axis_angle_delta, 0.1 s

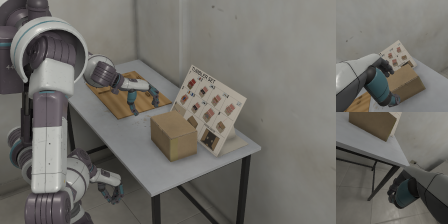R 170 -195 683, 1 -1 -100, 90 -43 1, 0, tips 20 50 151, 31 64 155, 6 64 154. L 414 -59 983, 23 -3 -97, -97 6 -24, 70, tips 21 -12 153, 34 -103 155, 9 -103 155. Base. Camera -301 -1492 1926, 43 74 -52, 86 -51 -1

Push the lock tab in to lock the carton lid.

done
